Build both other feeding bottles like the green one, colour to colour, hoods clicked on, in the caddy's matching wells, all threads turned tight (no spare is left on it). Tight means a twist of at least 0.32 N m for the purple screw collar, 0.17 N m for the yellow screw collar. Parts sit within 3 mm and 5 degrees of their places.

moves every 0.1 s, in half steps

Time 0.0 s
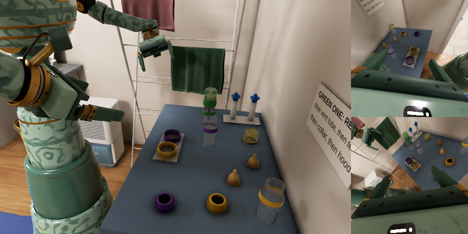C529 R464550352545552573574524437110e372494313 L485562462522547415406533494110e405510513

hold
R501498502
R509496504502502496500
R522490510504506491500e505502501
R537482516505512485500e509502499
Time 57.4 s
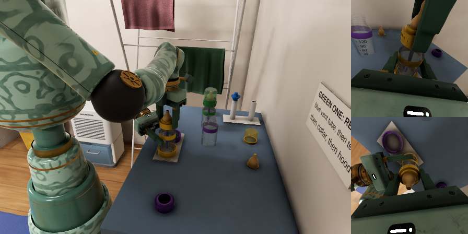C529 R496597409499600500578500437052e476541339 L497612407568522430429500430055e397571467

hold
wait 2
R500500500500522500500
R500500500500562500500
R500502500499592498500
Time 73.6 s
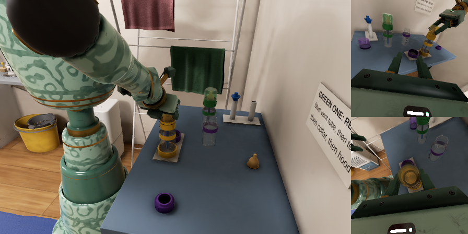C529 R497589411525572564593500463049e467507318 L471598469574517435434500425040e366560519

R499516498
R499516498
R500514500498500501500
hold
hold
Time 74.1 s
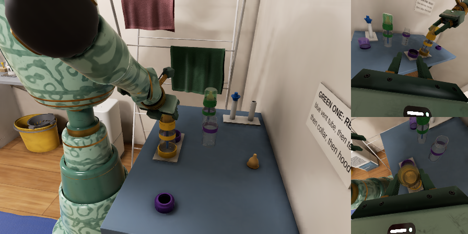C529 R497589411526572564593500463050e467508318 L471598469574517435434500425040e366560519

R502508499
R502502499
R500500500
R500500500498500501515
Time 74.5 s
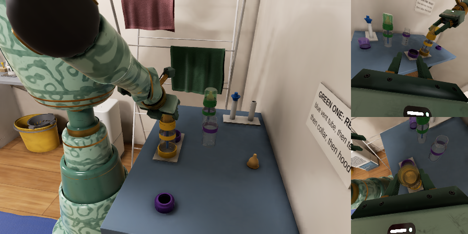C529 R497589411525572564593500463050e467507318 L471598469574517435434500425040e366560519

hold
R500500500500500500500
hold
R500498500
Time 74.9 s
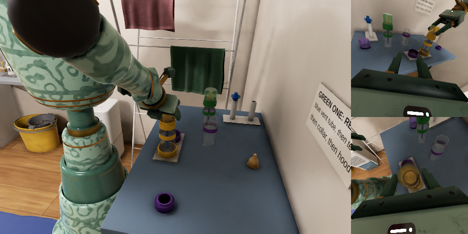C529 R497589411525573564593500463065e467507318 L471598469574517435434500425040e366560519

R500486500
R500472500
R505448501500504500500
R517434506498508501500
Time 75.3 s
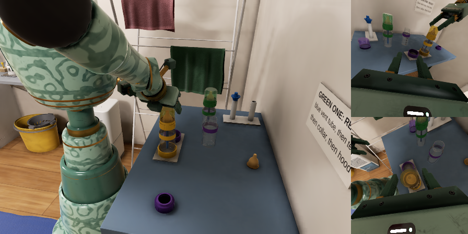C529 R498581411527573563592500461065e466504317 L471598469574517435434500425040e366560519

R549450518495520503500
R581478532495532503500
R598504538495534503500
R602518536495532503514
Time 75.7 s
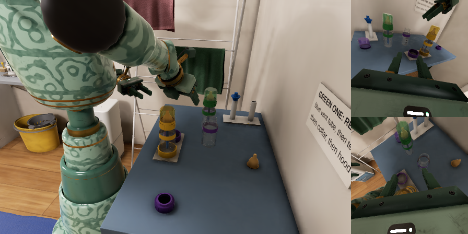C529 R515578417537576554582501443065e474507322 L471598469574517435434500425040e366560519

R596530535495530503500
R591540533495530503500
R579552529495528503500
R566556522497526502500
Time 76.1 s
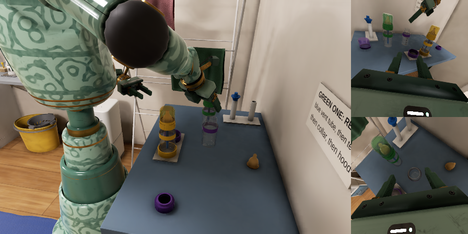C529 R533587424544579543569501427079e487515335 L471598469574517435434500425040e366560519

R539548512496518500500
R516534504497510499500
R504518500
R500506500500502500500
